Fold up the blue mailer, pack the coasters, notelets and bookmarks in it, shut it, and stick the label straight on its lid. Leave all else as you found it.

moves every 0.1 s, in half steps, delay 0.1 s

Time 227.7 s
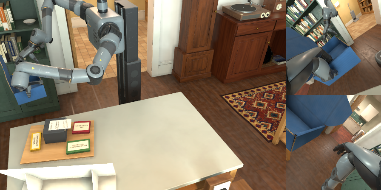C536 R312717623499600499419498442096t517484620i530610621m506611622r482610619e334629721 L347712540491598517549519415003t517466623i524446625m506446624r486457556e443677539

R502500499 B500500575
B500500578
L503498501 B500500580
B500500582
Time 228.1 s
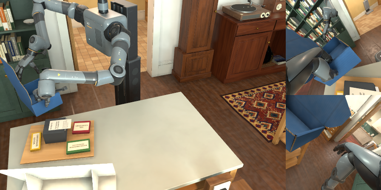C536 R328717588499600498437498422096t517484620i530610621m506611622r482610619e323629692 L383712518487598514570519431003t517466623i524446625m506446624r486457556e472677542

B500500583
B500500583
B500500582
B500500581
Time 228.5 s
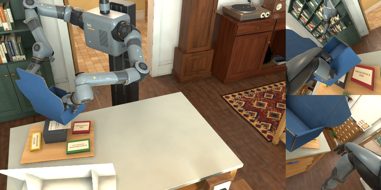C536 R351717561500600498458498409096t517484620i530610621m506611622r482610619e320629660 L422712506483598510585519451003t517466623i524446625m506446624r486457556e502677552

B500500580
B500500577
B500500573
Li498526486m500515492 B500500569
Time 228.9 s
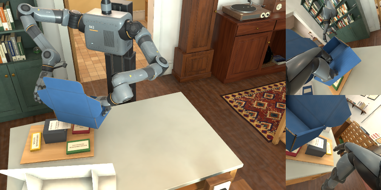C536 R374717543500600498478498403096t517484620i530610621m506611622r482610619e325629630 L455712504482598507593519469003t517466623i524446625m506446624r486457556e527677568

B500500564
B500500559
B500500553
B500500547
